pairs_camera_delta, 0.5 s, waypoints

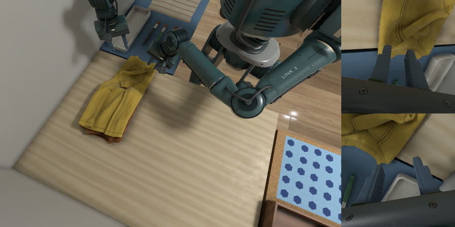R -212 -276 712, 0 37 93, -95 29 -11, 44. L -77 -214 748, -48 15 87, -79 -50 -35, 22. Base. Camera 684, 1 -38 -93

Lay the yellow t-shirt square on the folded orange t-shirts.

R: position x=+9 y=-7 z=+3 rotation rx=-1.9 ry=-9.3 rz=-15.4 grip=+4 | L: position x=+11 y=+1 z=-11 rotation rx=-1.6 ry=+2.9 rz=-1.3 grip=+7 | base forward=+0 left=+0 turn_left=+0.0
